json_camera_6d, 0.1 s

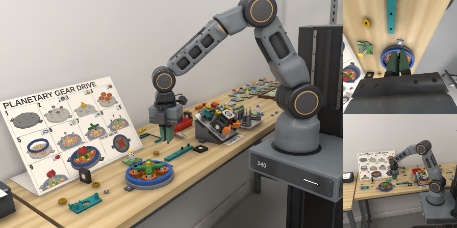R -12 72 1054, 7 95 30, 92 6 -40, 7. Base. Camera 482, -7 -95 -29
{"arm": {"position": [-0.012, 0.072, 1.054], "rotation": [0.395, -0.304, 0.867, 0.916, 0.063, -0.396], "gripper": 0.007}, "base": [0.000, 0.000, 0.000]}

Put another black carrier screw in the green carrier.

{"arm": {"position": [-0.019, 0.080, 1.032], "rotation": [0.248, -0.301, 0.921, 0.967, 0.013, -0.256], "gripper": 0.000}, "base": [0.000, 0.000, 0.000]}
